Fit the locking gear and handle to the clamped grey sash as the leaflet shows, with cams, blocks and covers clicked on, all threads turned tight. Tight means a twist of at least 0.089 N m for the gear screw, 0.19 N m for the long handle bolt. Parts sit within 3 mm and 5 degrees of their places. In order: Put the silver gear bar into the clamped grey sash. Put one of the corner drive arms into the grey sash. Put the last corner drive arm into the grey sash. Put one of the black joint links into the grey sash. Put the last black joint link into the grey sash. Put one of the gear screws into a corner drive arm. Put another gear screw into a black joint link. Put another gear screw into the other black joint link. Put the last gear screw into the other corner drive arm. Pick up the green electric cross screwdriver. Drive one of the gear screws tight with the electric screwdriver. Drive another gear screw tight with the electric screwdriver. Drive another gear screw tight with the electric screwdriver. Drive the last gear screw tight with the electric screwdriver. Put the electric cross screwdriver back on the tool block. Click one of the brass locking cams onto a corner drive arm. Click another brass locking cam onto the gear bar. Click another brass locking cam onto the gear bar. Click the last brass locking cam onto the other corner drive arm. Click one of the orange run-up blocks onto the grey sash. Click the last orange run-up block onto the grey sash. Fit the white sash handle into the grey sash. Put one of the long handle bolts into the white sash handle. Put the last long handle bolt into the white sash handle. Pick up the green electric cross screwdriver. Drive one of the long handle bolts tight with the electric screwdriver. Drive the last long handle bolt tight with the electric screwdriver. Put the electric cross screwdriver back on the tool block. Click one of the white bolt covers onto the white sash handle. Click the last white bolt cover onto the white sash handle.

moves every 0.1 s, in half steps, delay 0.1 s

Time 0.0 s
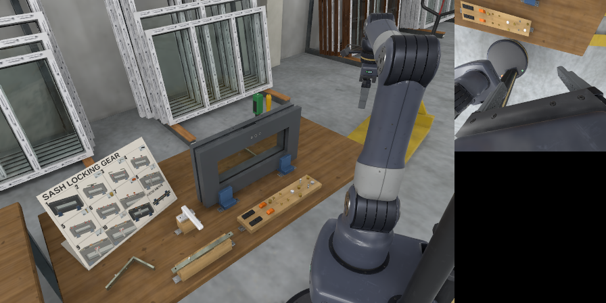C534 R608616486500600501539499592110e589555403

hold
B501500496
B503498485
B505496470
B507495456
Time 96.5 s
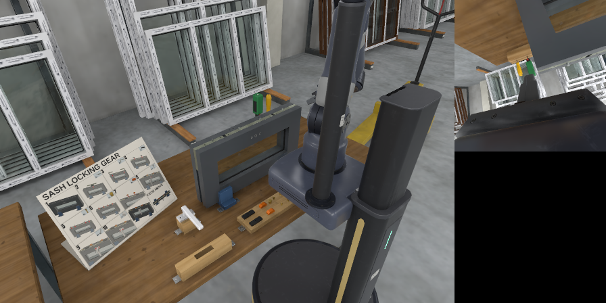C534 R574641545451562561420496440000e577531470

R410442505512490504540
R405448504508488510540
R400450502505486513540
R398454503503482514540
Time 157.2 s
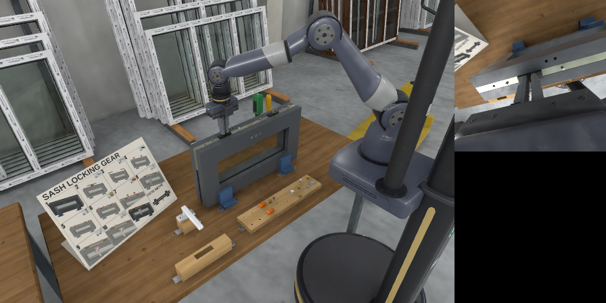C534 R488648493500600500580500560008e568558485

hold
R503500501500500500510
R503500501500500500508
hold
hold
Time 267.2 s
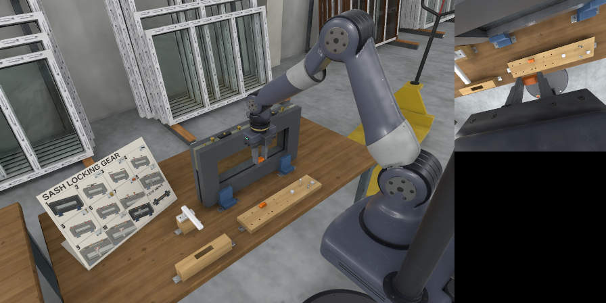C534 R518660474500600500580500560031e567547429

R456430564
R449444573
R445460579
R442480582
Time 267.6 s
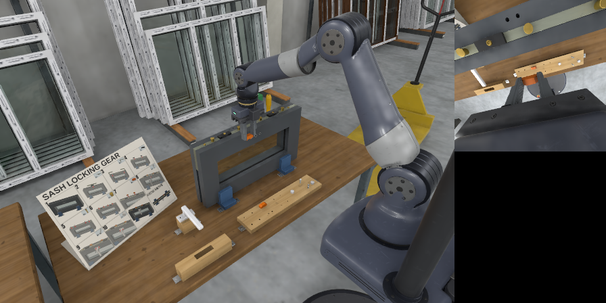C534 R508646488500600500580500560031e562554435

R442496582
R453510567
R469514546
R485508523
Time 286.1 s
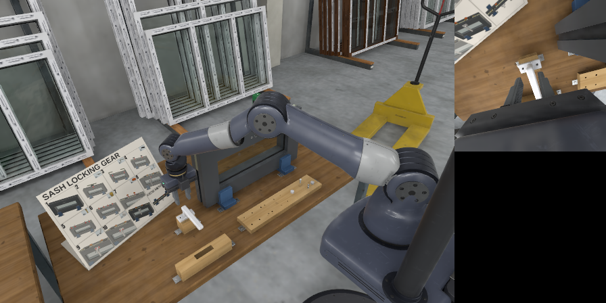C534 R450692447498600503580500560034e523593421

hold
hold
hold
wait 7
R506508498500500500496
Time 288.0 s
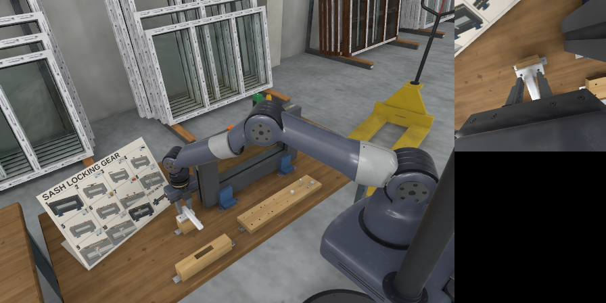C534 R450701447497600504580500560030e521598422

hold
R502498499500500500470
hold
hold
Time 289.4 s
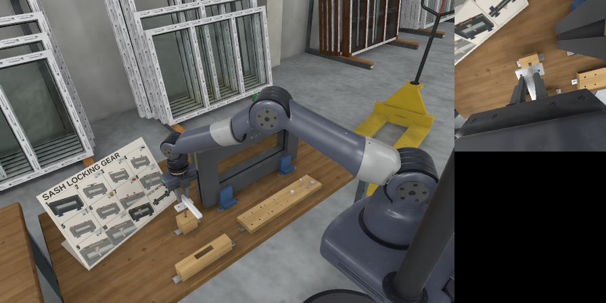C534 R451685446493600505579503562019e527583420

R541480490511488528500
R561476487514488531500
R576474486514488531500
R581476488514488531500
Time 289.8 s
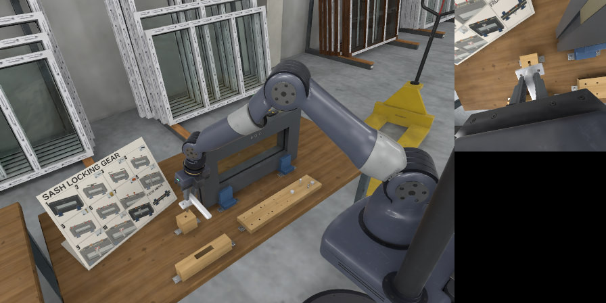C534 R461681444470595512571513569019e539564417

R581478492515490528500
R573480500516494524500
R559484503512496521500
R554486507512498521500
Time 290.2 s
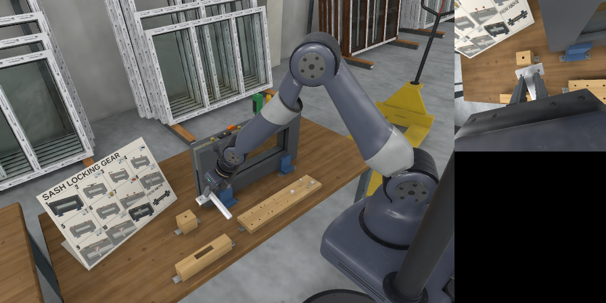C534 R477676443451585520563519576019e549553415

R565484520515500522500
R579480532521504526500
R583480543523508527500
R580480553525512525500
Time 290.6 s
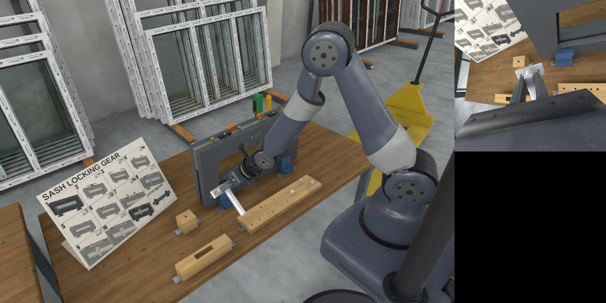C534 R492673448436571531560520578019e555550419

R577480560526514522500
R576482563528516522500
R573482566527518520500
R571482567526518518500
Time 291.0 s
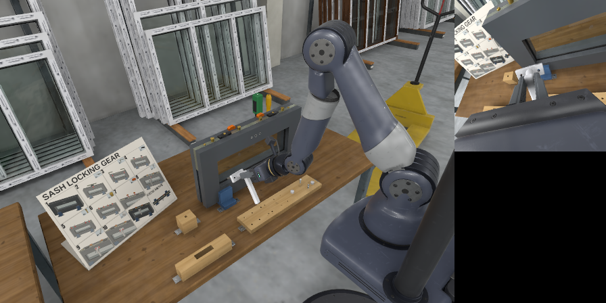C534 R509669461431551550565515574019e556555430

R569480568528518517500
R569480568527520515500
R562482562529520514500
R553484555531518514500
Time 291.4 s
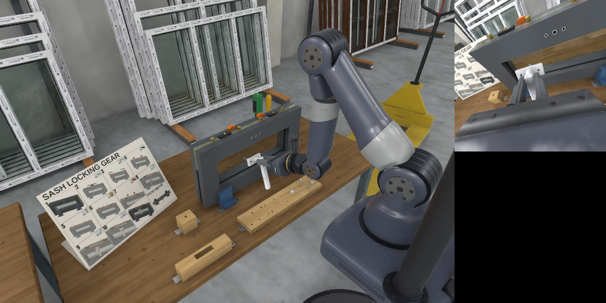C534 R524665476434531568574509567019e557564444

R541484546531514514500
R533484536531510514500
R521486522526506511500
R511490511521504509500
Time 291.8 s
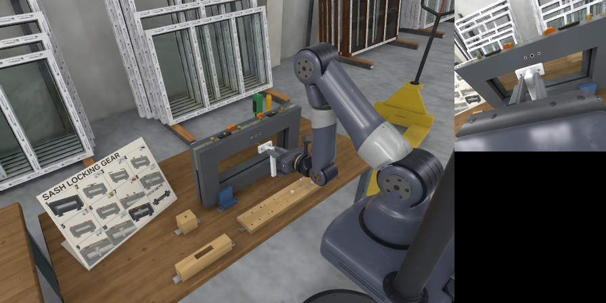C534 R533662485439508579579502561019e557576455

R503494503513502506500
hold
hold
R502498499
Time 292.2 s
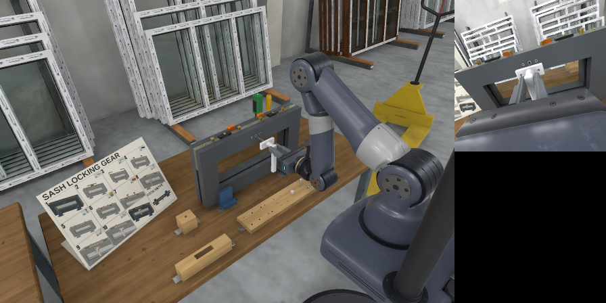C534 R534661486440500580580500560019e556579457

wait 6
R502500499
hold
hold
R500498500
hold
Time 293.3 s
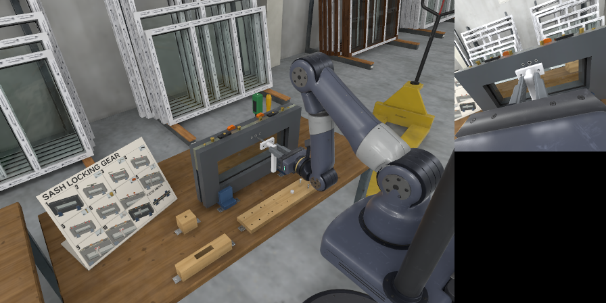C534 R534661486440500580580500560019e556579457

hold
R497494503
R495490508
R495492508
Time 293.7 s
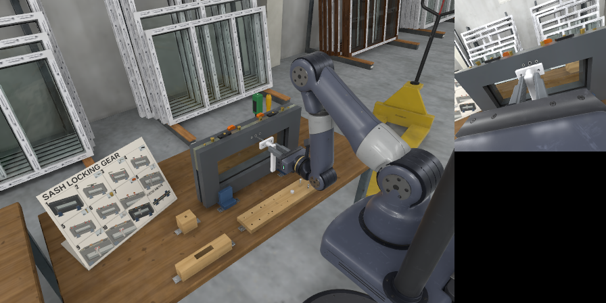C534 R533660487440500580580500560019e556578456

R496496506
R496498506
R497498508
hold
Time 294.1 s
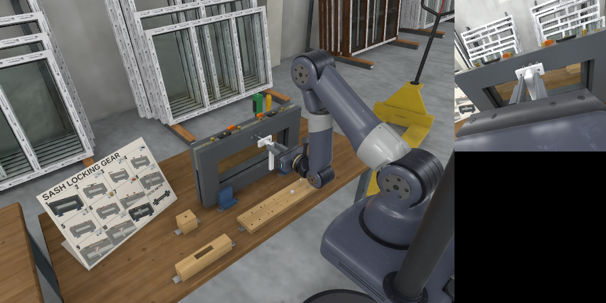C534 R531660489440500580580500560019e556577456

hold
hold
R497498508500498500500
R491498516
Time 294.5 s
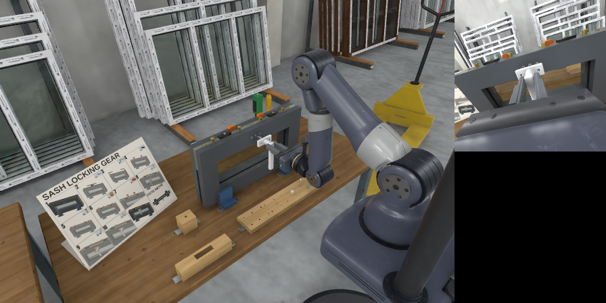C534 R531660490440500580580500560019e557576456

R487498522500498500500
R483498524
R483498522
R485498521
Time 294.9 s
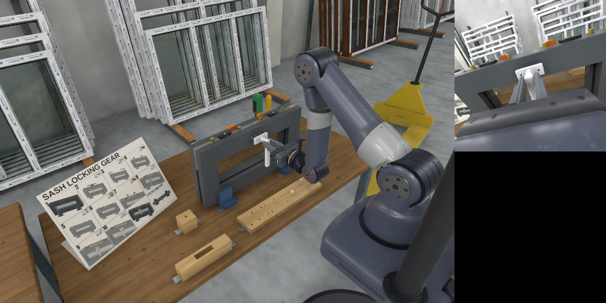C534 R527660495439500579579500561019e558575456

R488498518
R492498512
R496498506
hold
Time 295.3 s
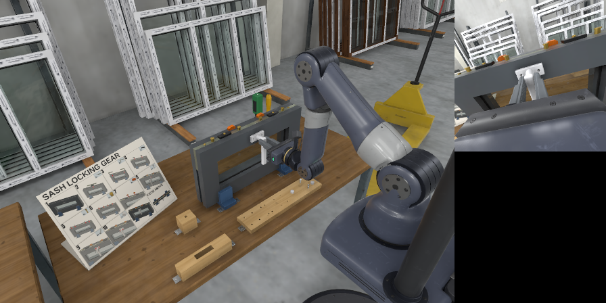C534 R525660498439501579579500561019e558575456

hold
R496498506
R491498514
R485498521
R480498527
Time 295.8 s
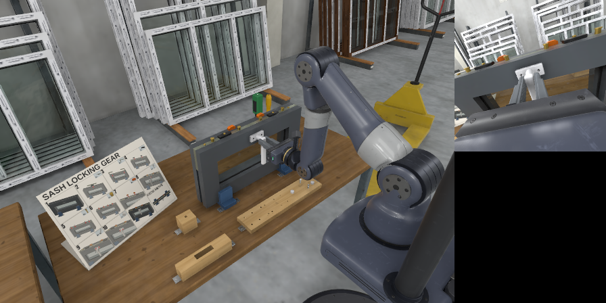C534 R525660498439500579579500561019e558575456

R477496530
R474496533
R474496533501500502500
hold
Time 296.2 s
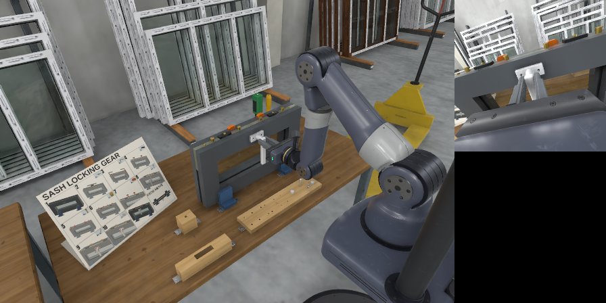C534 R524660499439501579579500561019e558575455

hold
hold
hold
R488496518
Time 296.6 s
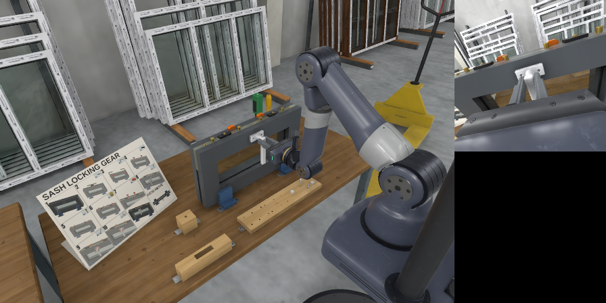C534 R524660499439501579579500561019e558575456

R496496506
R500496500
R503496497
R503496497
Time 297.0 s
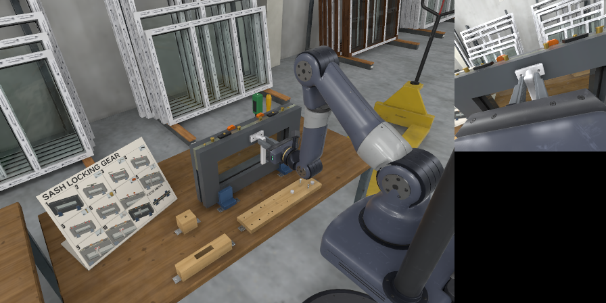C534 R524660499439501579579500561019e558575456

hold
hold
R502496499
R500496500501500502511
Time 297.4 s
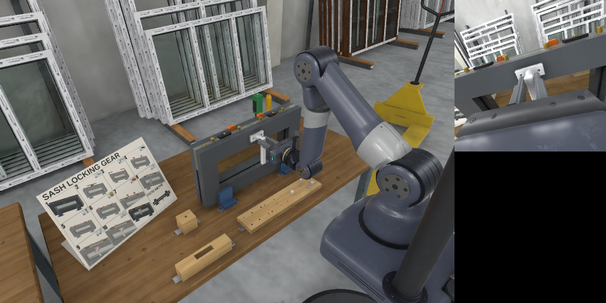C534 R524660499439501579579500561019e558575456

hold
hold
hold
hold
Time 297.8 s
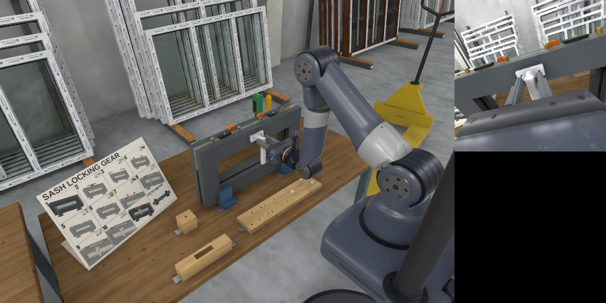C534 R524660499439500579579500561030e558575455

hold
R518500480
R532500462499500498500
R530504467493500492500
R520510484486500486500
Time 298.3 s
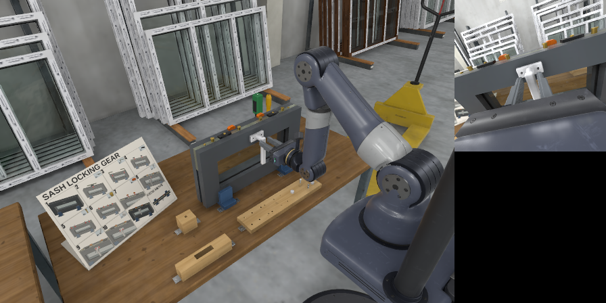C534 R528660494439502579579500561030e559574455

R522520496481502479500
R528530500477504474500
R534538504475506473500
R536542505475506473488
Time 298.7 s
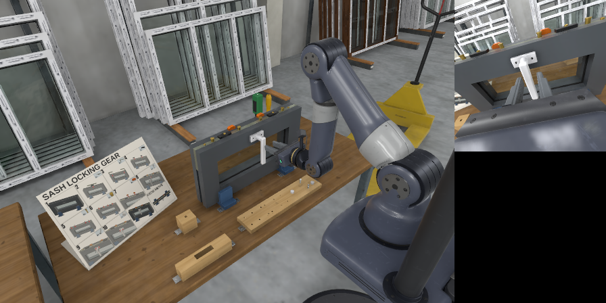C534 R533666493443524578580496560030e564566452

R538544505473506474500
R541544506473506474500
R541544506473506474500
R539542506472506477500
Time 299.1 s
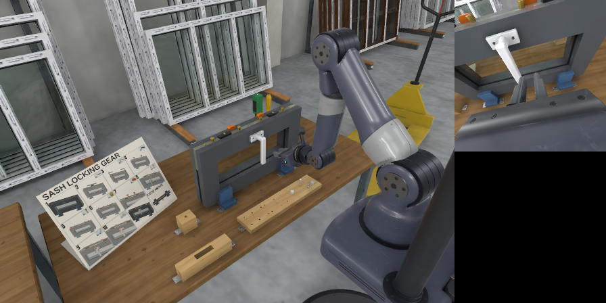C534 R541676495454550573581491557018e570561451

R534538506472504477500
R534536506471504475500
R532534505470502477500
R530532506468502478500
